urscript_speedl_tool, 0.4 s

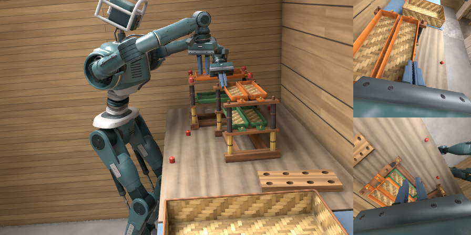R 90 301 1477, 0 100 0, -90 0 43, 18. L 187 404 1632, 3 62 -78, -100 0 -4, 3. Base. Camera 1478, -2 31 95, 100 8 0

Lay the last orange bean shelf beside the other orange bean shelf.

speedl(in_tool([0.000, 0.000, 0.000, 0.00, 0.00, 0.00]), a=5) # right
rq_move(213) # right
speedl(in_tool([0.000, 0.000, 0.000, 0.00, -0.01, 0.00]), a=5) # left
rq_move(217) # left
set_base([0.000, 0.000, 0.000])
